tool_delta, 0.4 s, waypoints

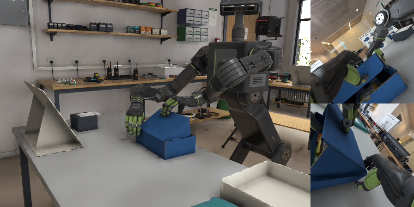R -76 371 1165, -1 98 -21, -5 -21 -98, 53, tips 15 13 124, 21 80 126, 4 81 125, -12 81 121, -28 83 109. L 60 292 1165, -58 80 -15, 77 60 21, 33, tips 16 -24 124, 21 -74 125, 4 -71 125, -12 -68 122, -28 -70 109. Base. Camera 1202, 0 20 98, 100 -1 0

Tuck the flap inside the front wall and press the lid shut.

R500500500500500500500t500499500i500500500m500500500r500500500 L504524509494500500483t500495499i500503499m500503499r500501500l500501500 B500500500
